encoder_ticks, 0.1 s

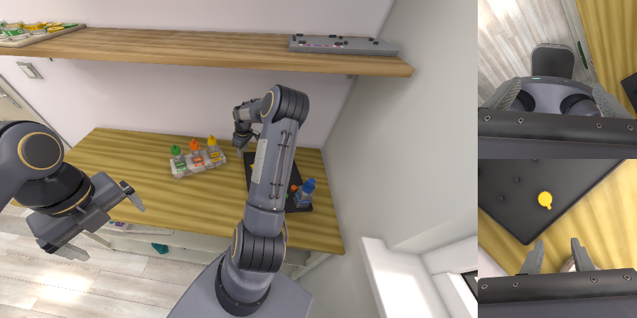R joints 56 28 13 84 -24 57 142, 366 -573 110, 0 0 -100, -6 100 0, 41. L joints -58 19 -7 89 -10 89 53, 308 -25 369, 0 0 -100, 0 -100 0, 110. Torso joints 557. Base. Head -54 47. Camera 19 -66 730, 40 -55 -74, -81 -59 0
2682,2362,2193,3003,1774,2691,3669,41,1385,2262,1963,3056,1934,3056,2647,110,557,0,0,2048,1435,2587

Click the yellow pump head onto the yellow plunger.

2738,2360,2179,3048,1785,2631,3614,41,1385,2262,1963,3056,1933,3055,2646,110,557,0,0,2048,1436,2587
